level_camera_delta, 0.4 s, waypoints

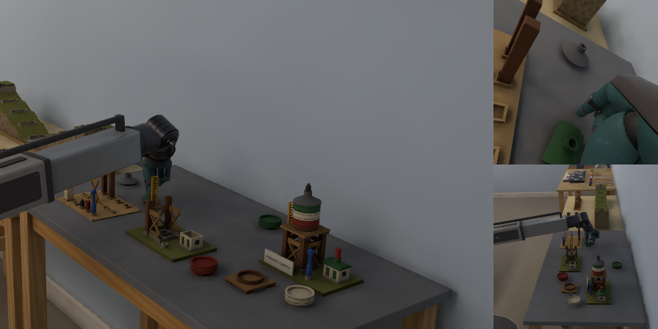R -223 660 1906, 0 100 0, -19 0 98, 47, tips 15 3 122, 15 93 122, 7 36 86, -9 31 78, -18 32 70. Base. Camera 678, 1 28 96, 100 -5 0

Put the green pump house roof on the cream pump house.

R501501494500500500501t500500500i500500500m500500500r500500499l500500500 B500500500
